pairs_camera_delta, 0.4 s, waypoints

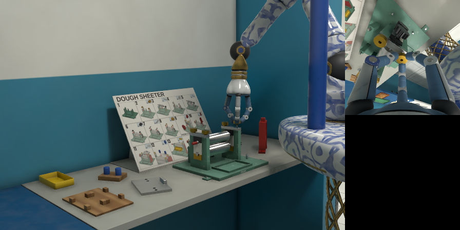R 240 17 1446, -3 100 5, 77 5 -63, 18, tips 0 -18 146, 15 8 145, -15 8 146. Base. Camera 407, -3 -99 -15

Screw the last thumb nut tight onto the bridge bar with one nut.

position x=+0 y=+8 z=+1 grip=-15 thumb thumb_x=+0 thumb_y=+23 thumb_z=-13 index index_x=-16 index_y=-14 index_z=-11 middle middle_x=+19 middle_y=-18 middle_z=-14 | base forward=+0 left=+0 turn_left=+0.0
